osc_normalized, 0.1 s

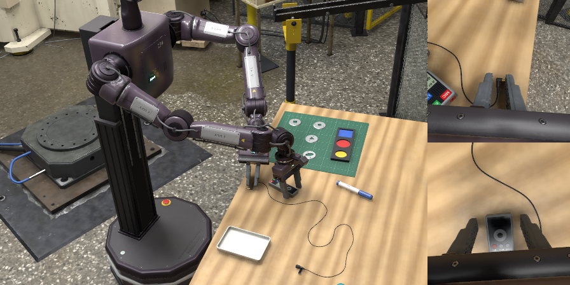R 706 -67 19, 23 -7 -97, -26 -96 0, 62. L 561 -94 22, 24 -73 -64, -95 -31 0, 18. Camera 1228 -1411 1296, -42 69 -59, 87 48 -7

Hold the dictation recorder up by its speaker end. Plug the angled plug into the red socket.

[0.000, 0.000, 0.000, 0.000, 0.000, 0.000, -0.13, 0.002, 0.002, -0.007, 0.000, 0.000, 0.000, 0.68]
